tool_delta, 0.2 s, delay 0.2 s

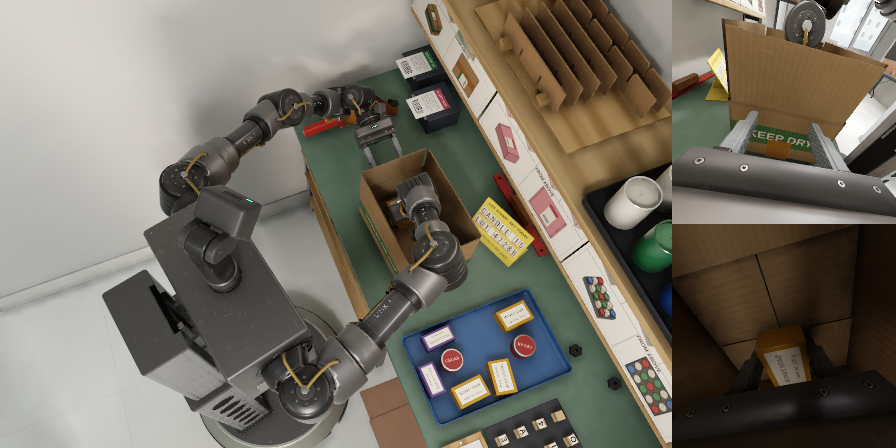R 155 1502 681, -8 98 19, -92 0 -38, 55. L 111 1397 800, 37 24 -90, -92 0 -39, 70. Base. Camera 1535, -2 91 40, 100 3 0

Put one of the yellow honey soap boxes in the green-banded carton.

R503501506500500500516 L500501500 B500500500
